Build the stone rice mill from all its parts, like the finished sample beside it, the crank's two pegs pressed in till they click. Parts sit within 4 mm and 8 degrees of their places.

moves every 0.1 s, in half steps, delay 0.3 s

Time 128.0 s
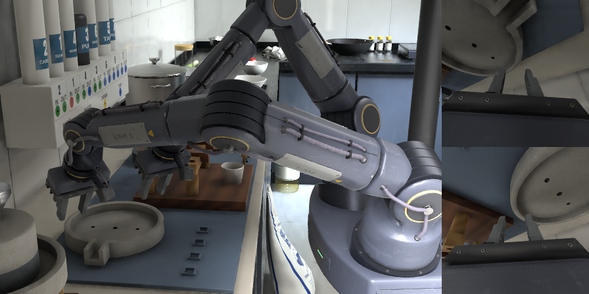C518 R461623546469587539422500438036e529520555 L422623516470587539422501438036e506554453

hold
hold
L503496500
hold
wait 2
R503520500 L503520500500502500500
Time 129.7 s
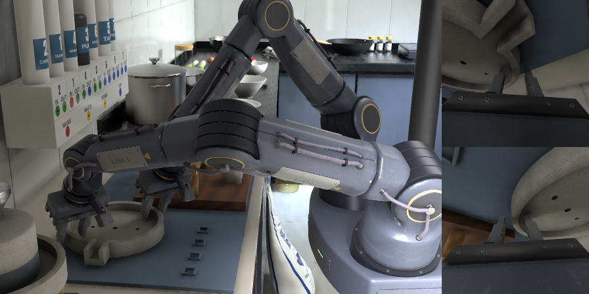C518 R461634546469587539421500438036e524525550 L422634516469587539421500438036e504561452

hold
hold
hold
hold
hold
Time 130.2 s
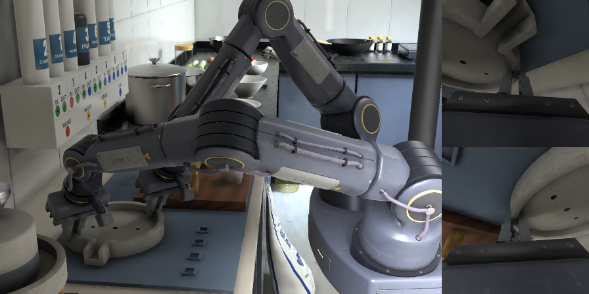C518 R461634546469587539421499439011e525525551 L422634516469587539422501438011e504561453

hold
R506482501 L504480499
R511466502 L512464499
R530456500 L529452499
R553452498e535466521 L550454498
R569456496e543464521 L567456493
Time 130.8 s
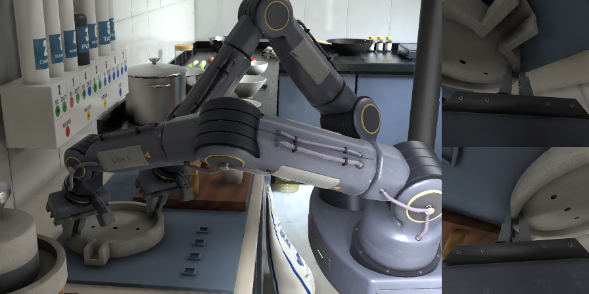C518 R461634546470587539421500439010e525525551 L422634516469587539422501437011e504560453

R576458496e550464520 L577456493
R582458494e557466520 L582456489
R580458488e553472521 L580458483
R568462477500494500500e543478515 L572460469498502501500
R555466470501488502500 L562462456498496501500
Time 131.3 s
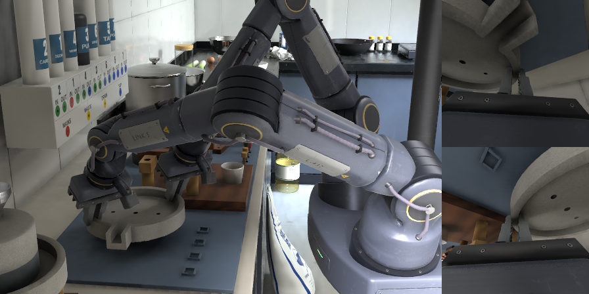C518 R475624546470587540420500439011e535516556 L436624515469587539423501437011e512546447

R529474476500480503500 L550470450498488501500
R508480487500472503500 L539478451498480501500
R496484491501468502500 L531484455498476501500
R494484485501468502500 L532482449498474501500
R492482476500468503500 L533480443498474501500
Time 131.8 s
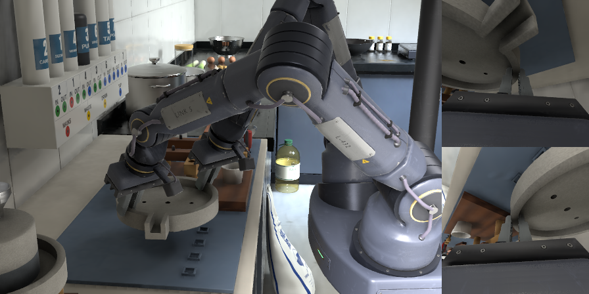C518 R490616540467587537425500434010e547509560 L454616507466587537427500431011e527531439

R491482472498468501500 L533480441498476501500
R489482468498468501500 L534482438498476501500
R489482466500468503500 L535480439498476501500
R488480464500468503500 L536480438498474501500
R488480464500468503500 L536480441498474501500
